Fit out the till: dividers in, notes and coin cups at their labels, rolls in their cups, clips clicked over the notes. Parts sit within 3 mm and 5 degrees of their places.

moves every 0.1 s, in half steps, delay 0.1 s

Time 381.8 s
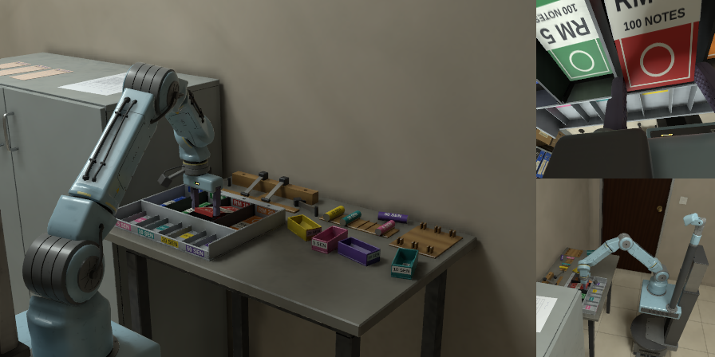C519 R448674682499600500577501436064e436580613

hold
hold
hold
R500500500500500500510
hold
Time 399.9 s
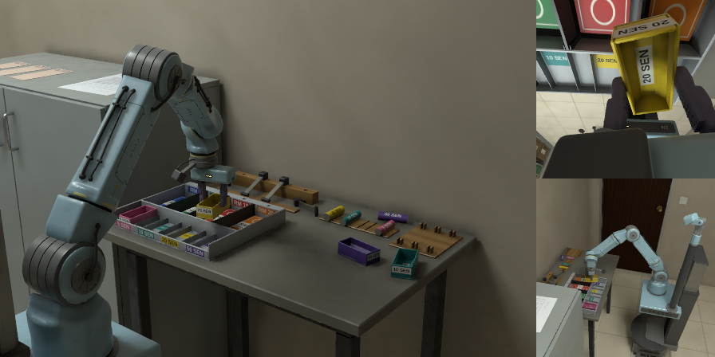C519 R449663665500600500588500452045e437567598

R436504496500528500500
R449508498498522501500
R462516498498516501500
R477520499500512500500
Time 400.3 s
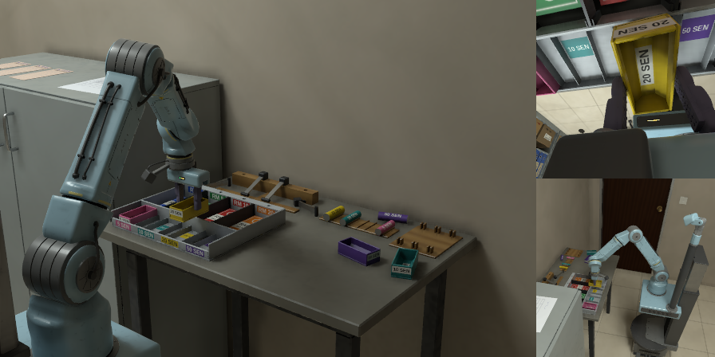C519 R439665664500600499580500440045e430566599

R490516499
R497508499
R500504500
hold
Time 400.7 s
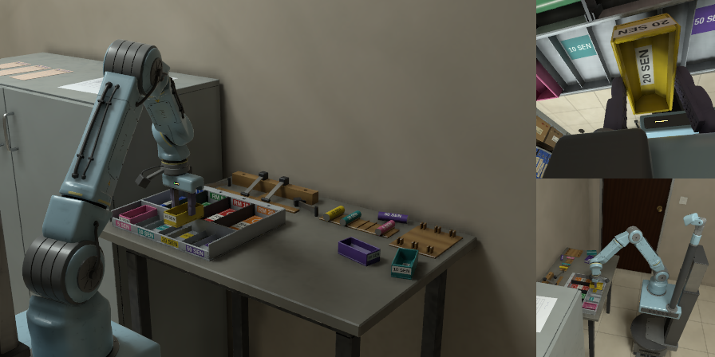C519 R438667664500600500578500437045e430566600

hold
hold
R497504499
R497510499
R500518500
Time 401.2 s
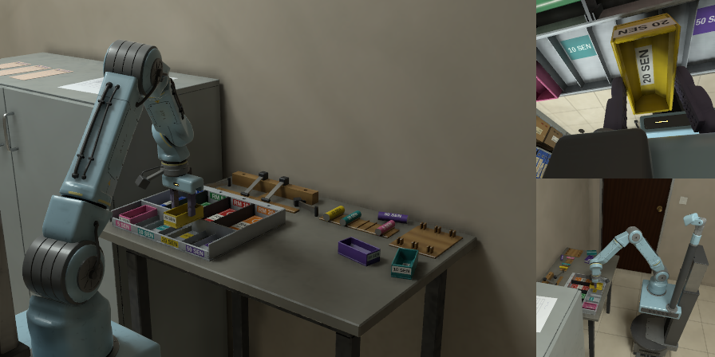C519 R438669664500600500578500438045e430567600

R500524500
R500526500
R500526500
R501530502
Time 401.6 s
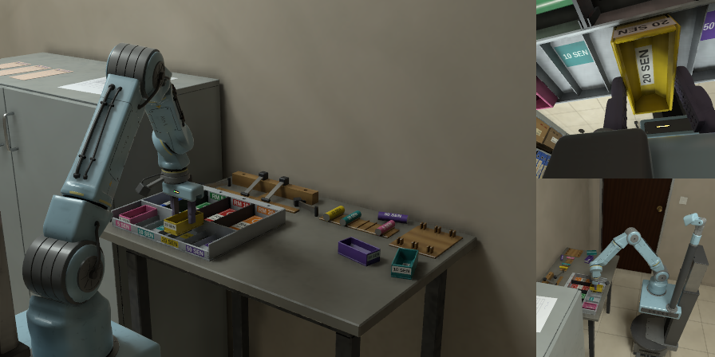C519 R438674664500600500578500438045e431569603

R501534502
R500526500
R499518498
hold
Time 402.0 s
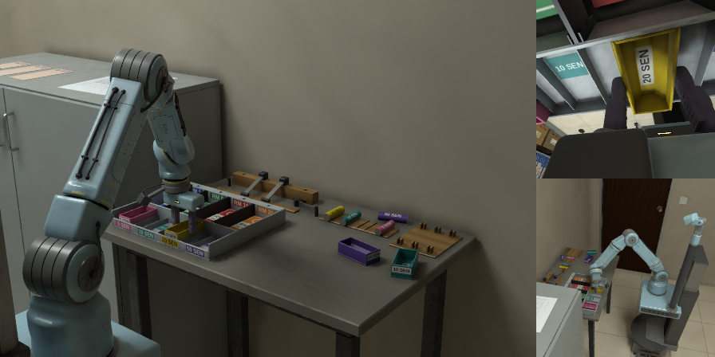C519 R438679664500600500578500438045e431571606

hold
hold
R500502500500502500511
hold
R500502500500500500500
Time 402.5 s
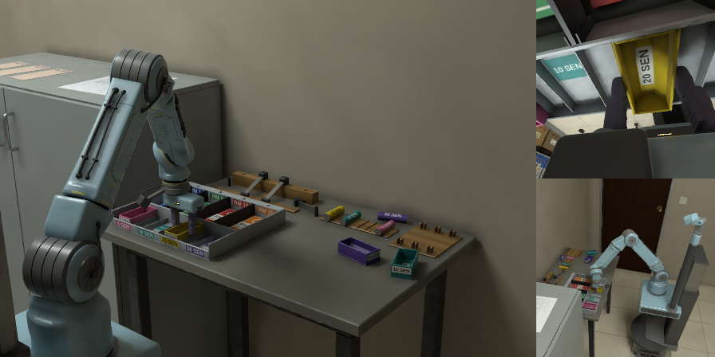C519 R438680664500600499578500437053e431572606

hold
R500490500
R499476503
R503464501500498500500
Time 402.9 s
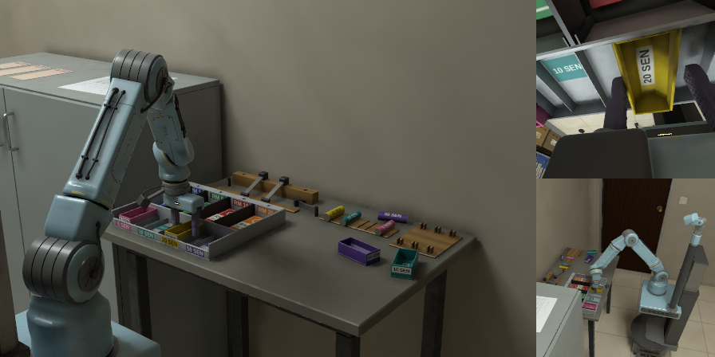C519 R438678664500600500578500437056e431570605

R512458498500494500500
R534458488500486500500
R563464477500478500500
R585474472500470500500
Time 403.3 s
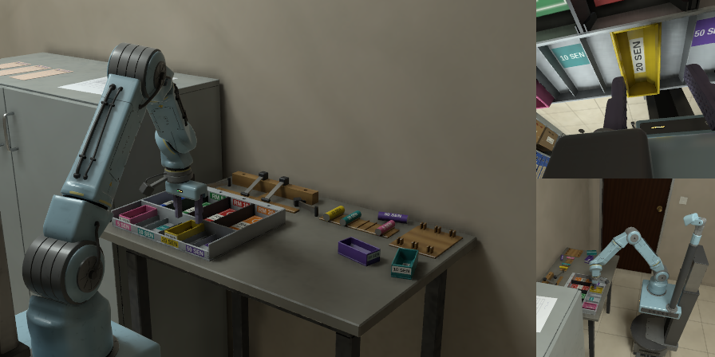C519 R445669662500600500584500445056e434567599

R595484469500466500500
R596492468500464500500
R598496467500464500500
R598498467500464500500
